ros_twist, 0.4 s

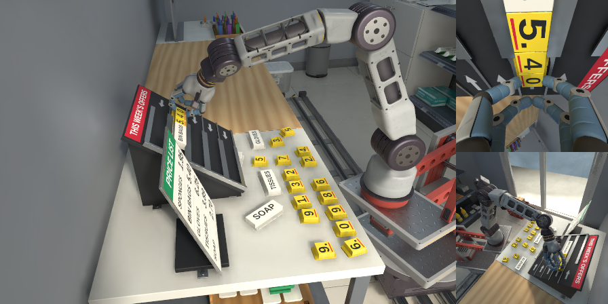R 905 -354 173, 29 -63 -72, 76 -31 57, 30, tips 18 -23 147, 18 23 146, -18 7 141, -18 -8 141. Base. Camera 1222 576 629, -38 -75 -55, -88 47 -4

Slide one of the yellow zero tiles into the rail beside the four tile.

twist: {linear: {x: 0.022, y: 0.056, z: 0.000}, angular: {x: 0.00, y: 0.00, z: 0.00}}
gripper: {position: 0.016}
thumb: {thumb_x: 0.000, thumb_y: 0.000, thumb_z: 0.000}
index: {index_x: 0.000, index_y: 0.000, index_z: 0.000}
middle: {middle_x: 0.000, middle_y: 0.000, middle_z: 0.000}
ring: {ring_x: 0.000, ring_y: 0.000, ring_z: 0.000}
cmd_vel: {linear: {x: 0.000, y: 0.000}, angular: {z: 0.000}}
